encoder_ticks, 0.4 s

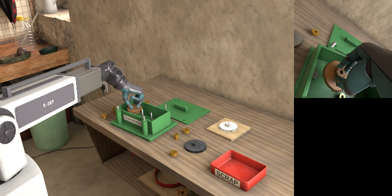R joints -13 83 133 -27 -56 49, 750 105 85, 1 0 -100, 90 -44 0, 13, tips 15 34 121, 24 63 123, 6 60 122, -8 28 65, -17 31 57. Torso joints 659. Base. Camera -258 -791 743, 70 57 -42, 60 -79 -7
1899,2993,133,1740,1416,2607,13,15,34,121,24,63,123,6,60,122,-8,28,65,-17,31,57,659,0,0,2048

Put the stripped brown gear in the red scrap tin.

1949,3040,110,1779,1394,2528,0,17,54,112,22,51,119,5,51,118,-8,28,64,-16,30,58,659,0,0,2048
